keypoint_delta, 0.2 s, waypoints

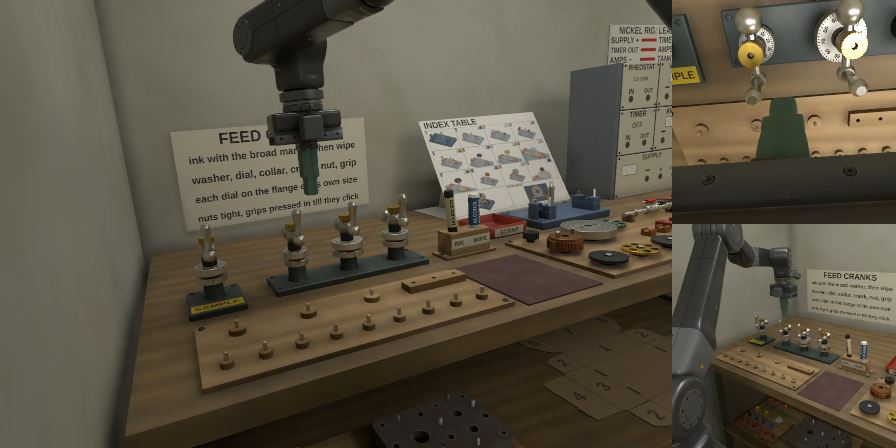R -49 93 686, 1 100 0, 93 0 37, 0. Camera 1129, -2 22 97, 100 8 0

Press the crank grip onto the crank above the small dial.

R475513490498500500498500500
